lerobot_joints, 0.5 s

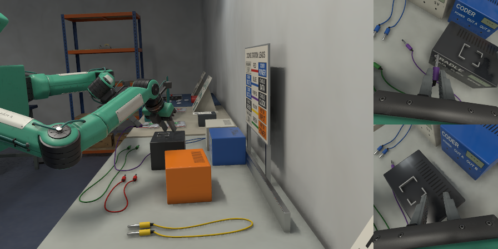R joints 71 17 -61 83 -111 70 -1, 714 52 954, 33 55 -77, 86 -52 -1, 29. L joints 93 42 -93 126 -131 95 103, 576 180 956, 64 19 -75, 34 -94 5, 13. Torso joints 554. Base. Camera 774 -1261 1210, 1 98 -18, 100 -1 -4
{"right_j1.pos": 71.3, "right_j2.pos": 17.0, "right_j3.pos": -61.1, "right_j4.pos": 83.5, "right_j5.pos": -110.9, "right_j6.pos": 69.9, "right_j7.pos": -0.8, "right_grip.pos": 27, "left_j1.pos": 92.6, "left_j2.pos": 42.5, "left_j3.pos": -93.0, "left_j4.pos": 126.3, "left_j5.pos": -130.6, "left_j6.pos": 95.3, "left_j7.pos": 103.3, "left_grip.pos": 11, "t1.pos": 554.4, "forward.pos": 0.0, "left.pos": 0.0, "turn_left.pos": 0.0}

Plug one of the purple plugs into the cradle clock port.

{"right_j1.pos": 71.2, "right_j2.pos": 16.9, "right_j3.pos": -60.7, "right_j4.pos": 83.5, "right_j5.pos": -111.1, "right_j6.pos": 70.2, "right_j7.pos": -0.8, "right_grip.pos": 27, "left_j1.pos": 86.7, "left_j2.pos": 39.0, "left_j3.pos": -98.7, "left_j4.pos": 126.0, "left_j5.pos": -139.0, "left_j6.pos": 83.1, "left_j7.pos": 93.1, "left_grip.pos": 0, "t1.pos": 553.2, "forward.pos": 0.0, "left.pos": 0.0, "turn_left.pos": 0.0}
